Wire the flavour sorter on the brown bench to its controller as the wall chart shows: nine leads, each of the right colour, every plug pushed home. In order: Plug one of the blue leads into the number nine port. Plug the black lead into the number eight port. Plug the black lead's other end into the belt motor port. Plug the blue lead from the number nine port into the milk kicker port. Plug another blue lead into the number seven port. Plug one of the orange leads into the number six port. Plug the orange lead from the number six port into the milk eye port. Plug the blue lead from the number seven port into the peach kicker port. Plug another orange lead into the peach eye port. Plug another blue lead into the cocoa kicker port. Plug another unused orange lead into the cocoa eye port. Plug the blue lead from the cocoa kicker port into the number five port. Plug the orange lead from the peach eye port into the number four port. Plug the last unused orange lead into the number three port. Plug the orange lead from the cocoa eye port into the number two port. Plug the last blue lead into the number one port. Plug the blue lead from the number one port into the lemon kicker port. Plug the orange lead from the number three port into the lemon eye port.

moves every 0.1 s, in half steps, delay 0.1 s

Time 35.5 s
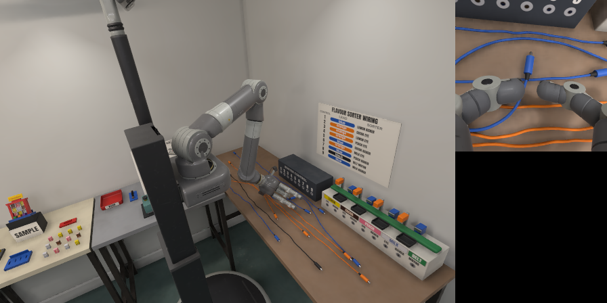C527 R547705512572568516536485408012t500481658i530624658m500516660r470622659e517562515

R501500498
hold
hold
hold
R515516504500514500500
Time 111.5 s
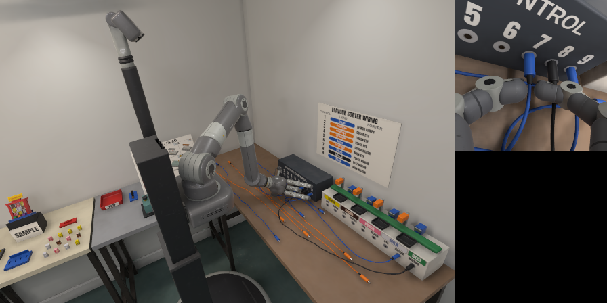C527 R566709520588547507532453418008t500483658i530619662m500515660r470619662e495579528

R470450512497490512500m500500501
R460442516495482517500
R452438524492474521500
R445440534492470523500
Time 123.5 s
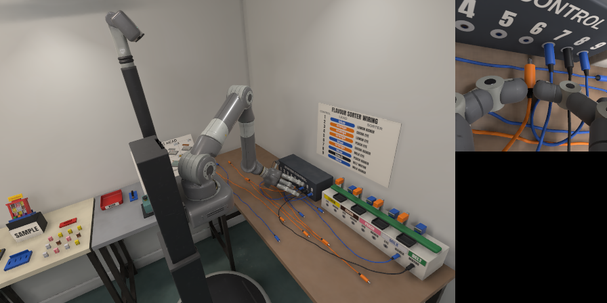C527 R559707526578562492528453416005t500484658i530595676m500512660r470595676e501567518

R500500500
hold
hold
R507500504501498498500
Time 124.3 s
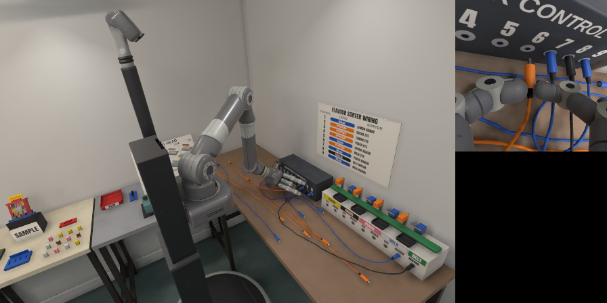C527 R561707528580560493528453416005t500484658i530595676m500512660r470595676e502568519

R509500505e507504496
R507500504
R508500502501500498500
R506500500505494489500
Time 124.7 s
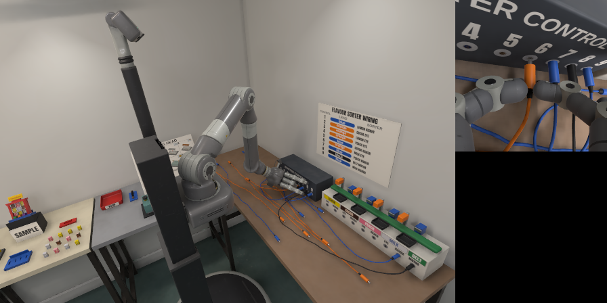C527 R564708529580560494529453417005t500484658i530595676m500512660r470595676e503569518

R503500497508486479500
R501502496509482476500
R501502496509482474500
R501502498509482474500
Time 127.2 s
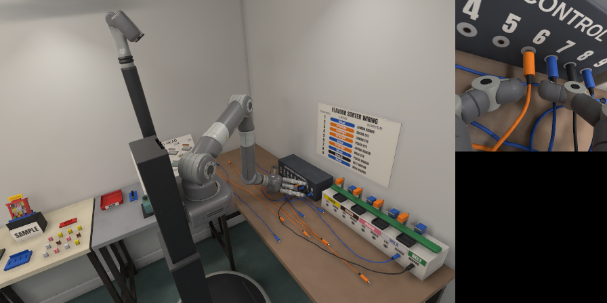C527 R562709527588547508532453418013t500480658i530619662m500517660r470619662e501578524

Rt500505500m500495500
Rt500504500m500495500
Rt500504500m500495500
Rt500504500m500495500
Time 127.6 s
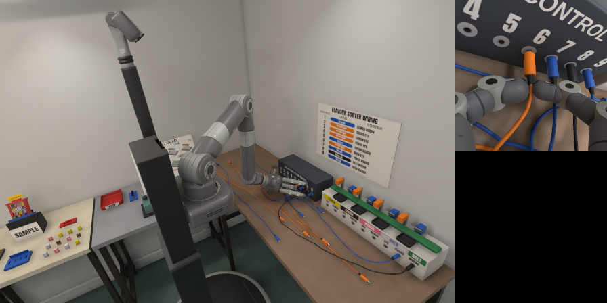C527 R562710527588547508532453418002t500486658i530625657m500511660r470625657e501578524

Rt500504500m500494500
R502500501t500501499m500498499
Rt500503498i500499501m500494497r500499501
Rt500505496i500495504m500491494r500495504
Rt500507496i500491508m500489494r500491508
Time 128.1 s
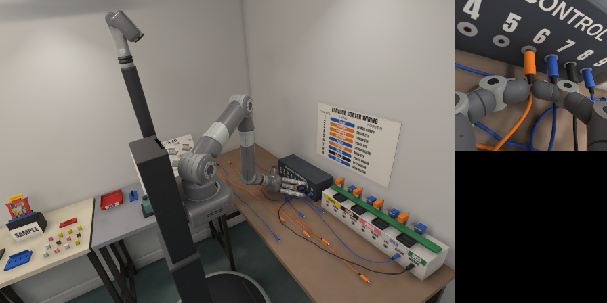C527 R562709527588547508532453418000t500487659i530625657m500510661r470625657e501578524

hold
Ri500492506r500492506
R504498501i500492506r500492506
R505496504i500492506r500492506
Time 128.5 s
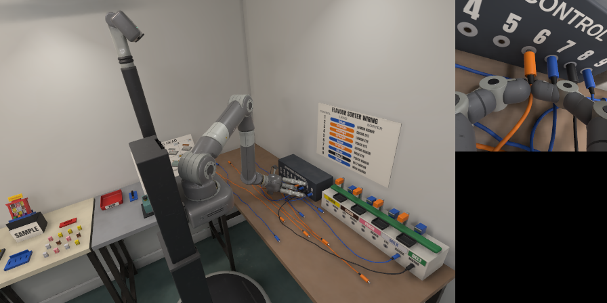C527 R562710527588547508532453418000t500487658i530615665m500510661r470616665e501579524

R511496505i500492505r500492505
R517498507i500496502r500496502
R521498508
R523498508i500496502r500496502
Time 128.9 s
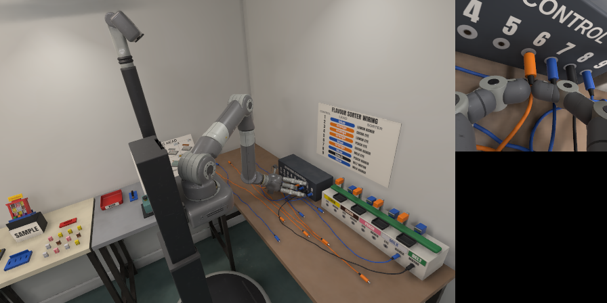C527 R563709527588547508533453418000t500487658i530606671m500510661r470606671e501578524

R519498507i500494503r500494503
Ri500493504r500493504
hold
Ri500496502r500496502
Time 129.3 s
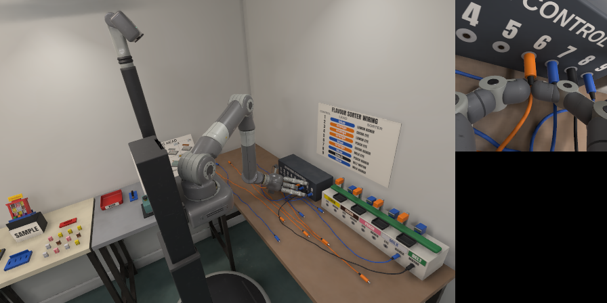C527 R564709527588547508533453418000t500487658i530601674m500510660r470601674e502578524

hold
R509498505t500504498i500505497m500494496r500505497
R501498502t500498500i500516490m500501499r500516490
R496498499t500495500i500516490m500507500r500516490
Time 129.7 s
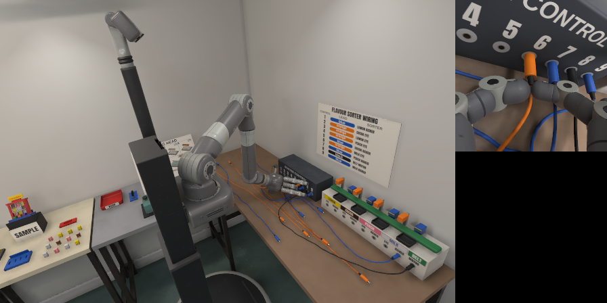C527 R564709528588547508533453418000t500487658i530600674m500510660r470600674e502578524

R490494497502502501500t500494500i500516489m500507500r500516489
R487480494502504501500t500494500i500513490m500506500r500513490
R484464491502508501500t500497500i500511492r500510492e491464489
R485454481504518501500t500499500m500501500r500507495
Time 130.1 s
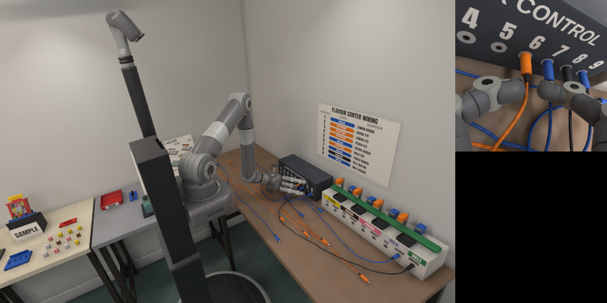C527 R562706527588547507531454417013t500481658i530620661m500517660r470620661e500576524

R488448468506528500500
R493448457508534500500
R496452449508536500500
R499460444508538500500
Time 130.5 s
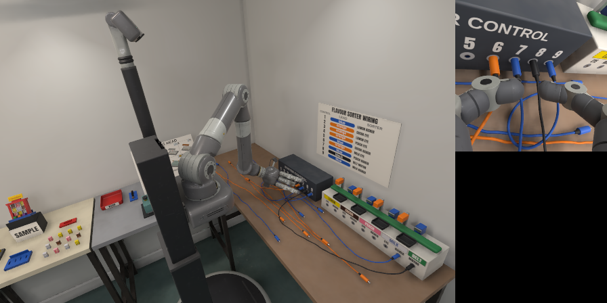C527 R559695519588547490513459410014t500480658i530625657m500517660r470625657e497565520

R502466440508538500500
R506470435508536500500
R507474431508538500500e513472468
R507482431508538500500
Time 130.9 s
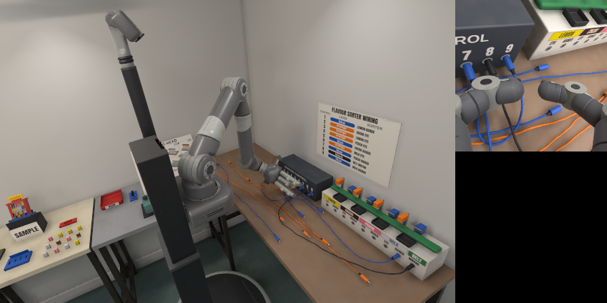C527 R560687504582549470487465407014t500480658i530625657m500517660r470625657e496556515

R509488432508536500500
R511492430508536500500
R512496429508538502500
R512502429508538502500
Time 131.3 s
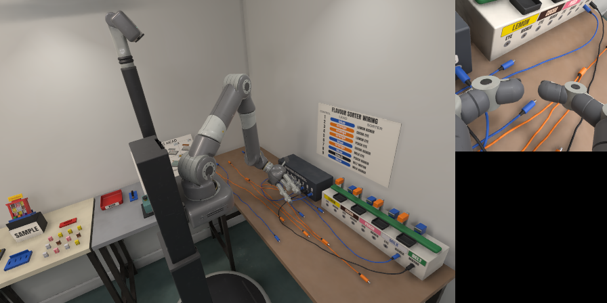C527 R561685489571552453462471412014t500480658i530625657m500517660r470625657e499552508

R513506431508536500500
R513512433510536501500e535502470
R513516431510536501500e540506468
R515522432508536500500e540512470
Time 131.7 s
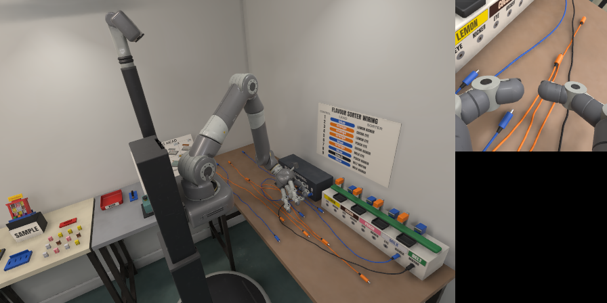C527 R564687473555556439439477424014t500480658i530625657m500517660r470625657e506552502

R514526435508536502500
R513530437510534503500
R513534437510534501500
R514538442510536501500
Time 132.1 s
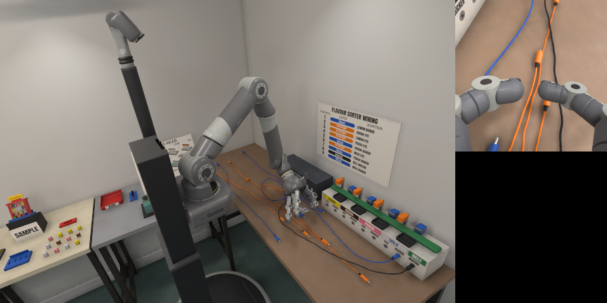C527 R566693459537561430421481442014t500480658i530625657m500517660r470625657e515555496

R515542446510536501500
R515544452508532500500
R513540460508528500500
R508524477506516502500
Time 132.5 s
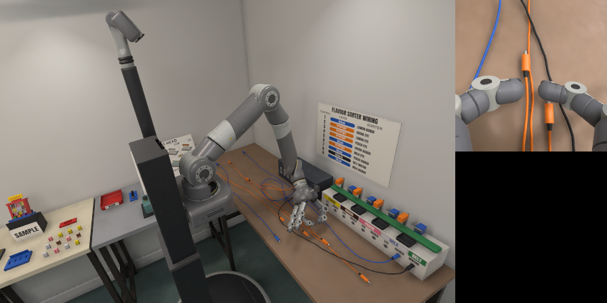C527 R569703447518566427408484463014t500480658i530625657m500517660r470625657e525563489

hold
R500498500500500500500
hold
R501502498
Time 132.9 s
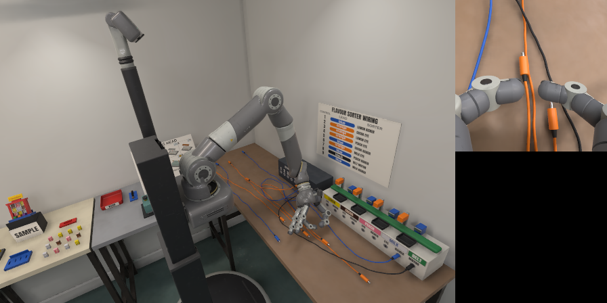C527 R570705445514567427407484468014t500480658i530625657m500517660r470625657e528565486

R504516487
R508528473
R511534468
R511534470
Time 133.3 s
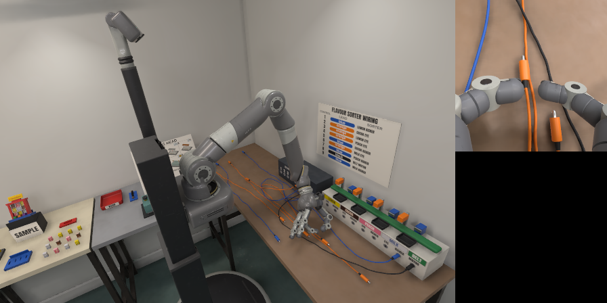C527 R571709441514567427407484468014t500480658i530625657m500517660r470625657e530568486

R506530479
R503524488t500505500m500496500e512518495
R503514497m500495500e510514493
R500508500t500505500m500495500e505508497
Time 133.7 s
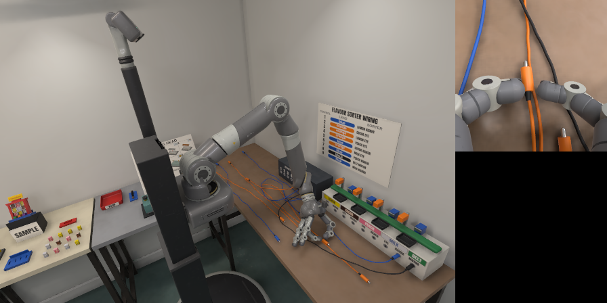C527 R572715437514567427407484468010t500482658i530625657m500516660r470625657e533574485

R500506500t500504500m500495500
Rt500499500m500499500
Rt500501498i500498502m500495497r500497502
Rt500503497i500494505m500491495r500493506
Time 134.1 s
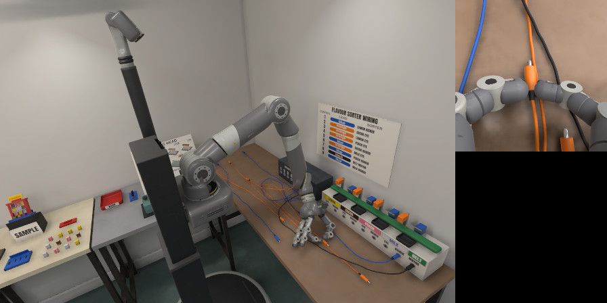C527 R572716437514567427407484468005t500484658i530625657m500513661r470625657e534575484

Rt500505497i500493506m500490494r500493506
Ri500492506r500492506
Rt500506497i500492506m500489494r500492506
Ri500492506r500492506
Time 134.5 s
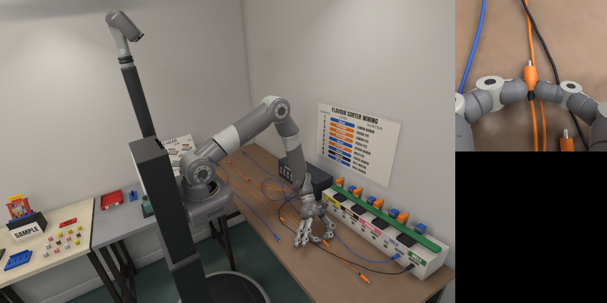C527 R572716437514567427407484467005t500484657i530616664m500513660r470618663e534575484

R499500502i500492505r500492506
R499492502i500492505
R502482501i500492505r500492505
R502468499504496501500i500492505m500490495r500492505
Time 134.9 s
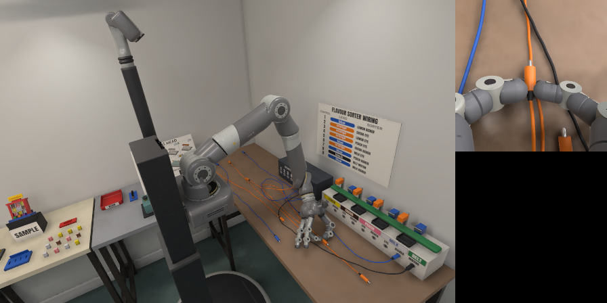C527 R572715438514567427407484467005t500484658i530607670m500513660r470612667e534574484

R501456496509490505500i500493504r500492505
R502452492514484508500i500496502r500492505
R507454491517478513500r500492504
R512456487516474517500i500498501r500495502
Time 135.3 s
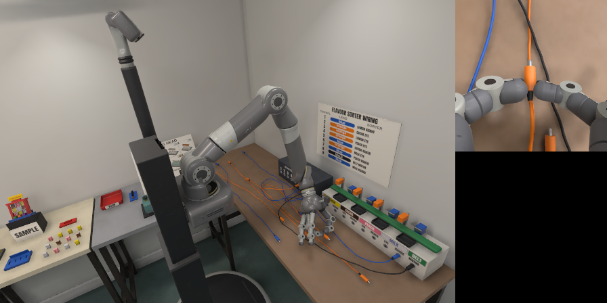C527 R573706437517573434411482457005t500484658i530599675m500513660r470602673e530563478

R517458482514474516500
R522460479512472516500r500496502
R527464477510472517500
R531470471506470516500
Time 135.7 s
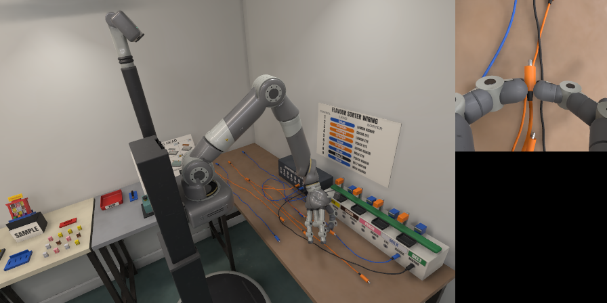C527 R577697433520582446425477438005t500484658i530598675m500512660r470597676e526550464

R538478469504468514500
R538486467501468513500
R541490466497468510500
R540496470496466507500
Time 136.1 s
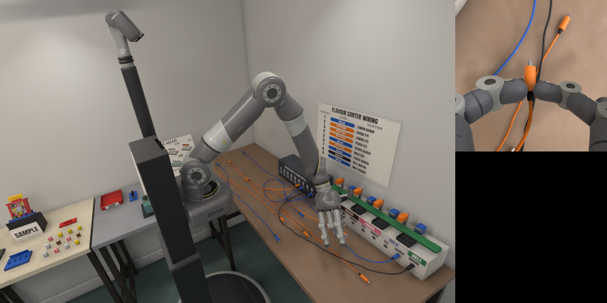C527 R586692426523585452445471422005t500484658i530598676m500512660r470595677e524546452

R538502469495466505500
R538504469493466502500e508510479
R537508473492466498500e509510484
R534510474491466495500e510512488
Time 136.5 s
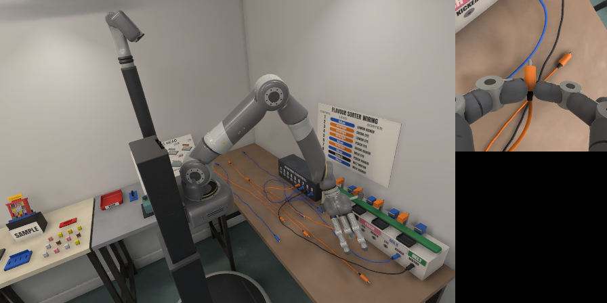C527 R594693420532583455468465412005t500484658i530598676m500512660r470595677e525548446

R532512476491468493500e511514484
R529514477492468492500
R527516478493466490500
R526520482495466488500
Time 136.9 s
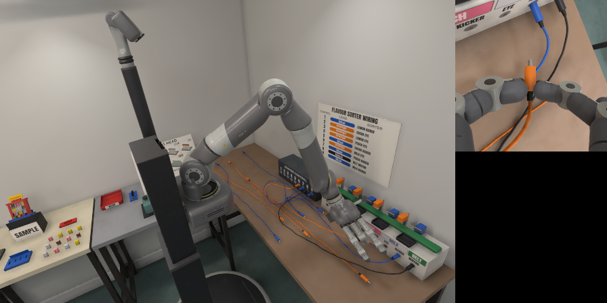C527 R602696414546579460490459409005t500484658i530598676m500512660r470594677e528551442

R528520483496468486500
R525522486496468484500
R524524490499466483500
R521526493500466484500
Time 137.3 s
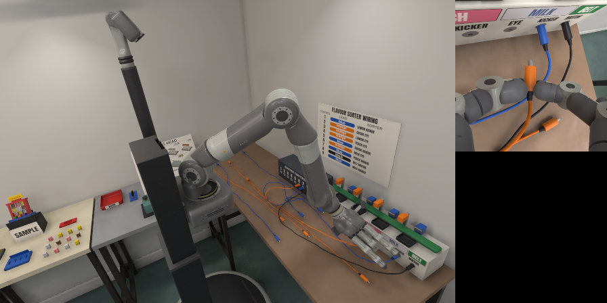C527 R608700411562572470509455411005t500484658i530598676m500512660r470594677e530557428

R518526495501468482500
R515528498501468482500
R511526499503470482500
R506516500503482488500
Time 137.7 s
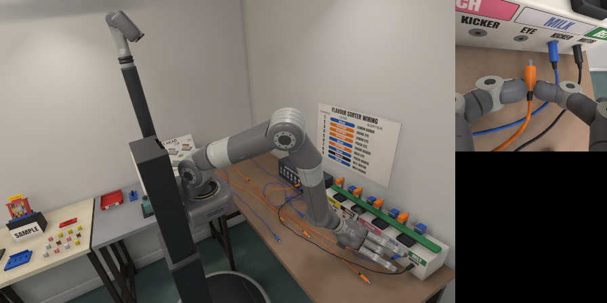C527 R612706410575564486524453415005t500484658i530598676m500512660r470594677e530567410

R501506502504492495500
hold
hold
R507500504499502502500
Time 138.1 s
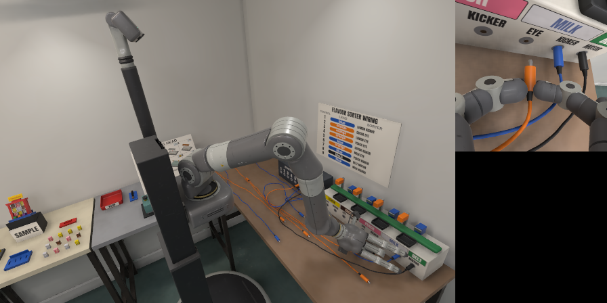C527 R613707411578561491528453416005t500484658i530598676m500512660r470594677e529572403

R517502513
R520502518499504502500
R518502516499504504500
R514498508
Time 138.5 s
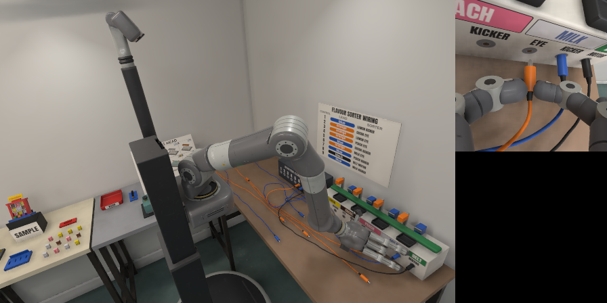C527 R616708413577563490527453416005t500484658i530598676m500512660r470594677e531572407

R509498507
R507500504
R508500502501500498500
R504502499503492488500
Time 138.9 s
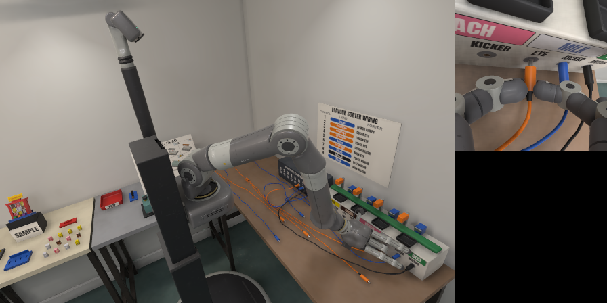C527 R618708414577563489527453416005t500484658i530598676m500512660r470594677e532572410

R503502497506484477500
R502502494510482472500
R502500494511480470500
R501500496511480470500
